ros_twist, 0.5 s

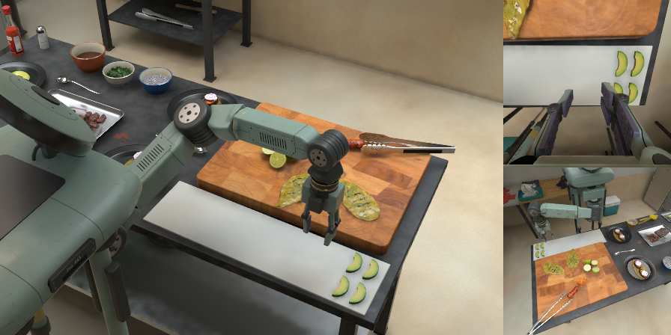R 484 -461 126, 0 0 -100, -1 -100 0, 47. Base. Camera -512 -810 1228, 67 36 -66, 48 -88 1

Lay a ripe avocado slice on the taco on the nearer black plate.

twist: {linear: {x: -0.117, y: -0.148, z: -0.061}, angular: {x: 0.01, y: -0.01, z: -0.02}}
gripper: {position: 0.047}
cmd_vel: {linear: {x: 0.000, y: 0.000}, angular: {z: 0.000}}
